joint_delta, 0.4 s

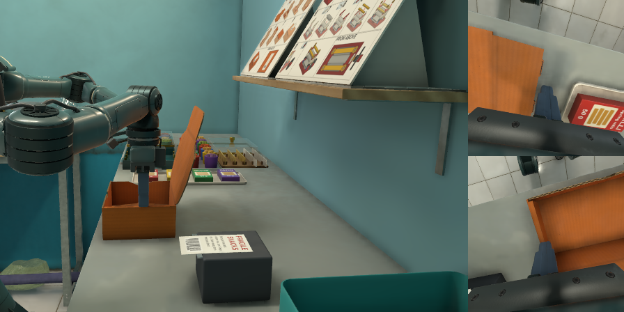R joints 80 33 -78 100 -97 98 -113, 455 -118 84, 0 0 -100, 3 100 0, 0. L joints 88 54 -101 104 -96 80 -130, 448 266 12, 0 4 -100, 1 100 4, 0. Torso joints 321. Base. Camera 460 -1041 361, 19 96 -19, 98 -19 4

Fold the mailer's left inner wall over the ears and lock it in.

R492501494497495492498500 L504498519504528497502540 T499 B500500500
